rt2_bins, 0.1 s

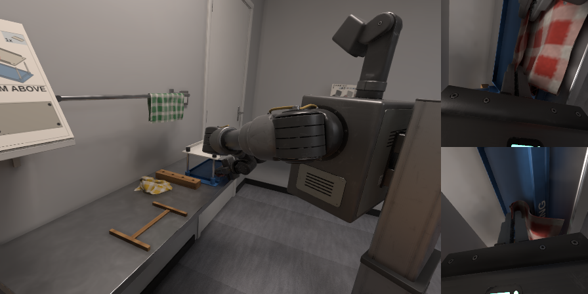R 719 -77 39, 70 56 -44, -40 -20 -89, 4. L 677 9 39, 89 15 -44, -41 -20 -89, 3. Base. Camera -193 667 487, 76 -58 -28, -59 -81 7

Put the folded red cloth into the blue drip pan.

0 130 129 127 128 128 129 245 130 129 128 129 128 129 247 128 128 128
